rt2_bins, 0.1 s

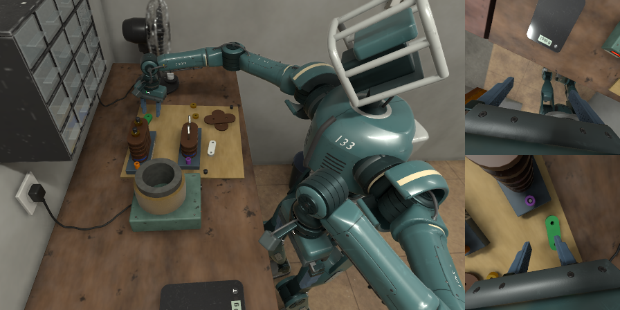R 542 -534 974, 11 2 -99, 88 -46 9, 46. L 329 248 1178, 0 -1 -100, 0 -100 1, 110. Base. Camera 562 462 1747, -25 -64 -72, -95 30 6

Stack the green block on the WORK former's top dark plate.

0 133 123 125 125 128 126 148 128 128 128 128 128 128 0 128 128 128
